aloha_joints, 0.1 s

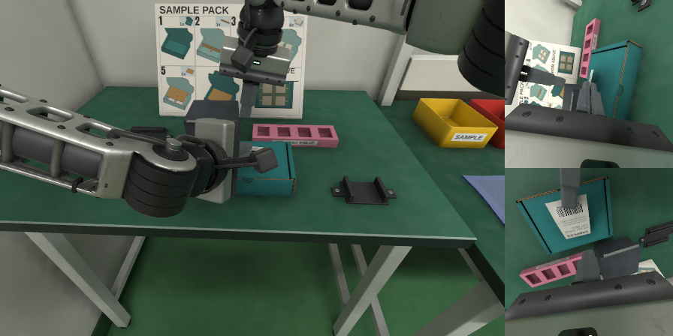R joints 109 3 -104 51 -66 79 49, 572 13 133, 13 17 -98, 3 98 17, 0. L joints 108 30 -117 128 19 -63 20, 483 14 101, 83 -37 -42, -42 8 -90, 0. Torso joints 257. Base. Head 0 40. Camera 125 0 359, 77 0 -64, 0 -100 0
[1.881, 0.529, -2.043, 2.229, 0.328, -1.091, 0.353, 0.00, 1.897, 0.049, -1.823, 0.895, -1.147, 1.387, 0.853, 0.00, 0.257, 0.000, 0.000, 0.000, 0.001, 0.699]

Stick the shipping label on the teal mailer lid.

[1.880, 0.528, -2.043, 2.228, 0.328, -1.092, 0.353, 0.01, 1.897, 0.050, -1.823, 0.895, -1.147, 1.387, 0.853, 0.00, 0.257, 0.000, 0.000, 0.000, 0.002, 0.700]
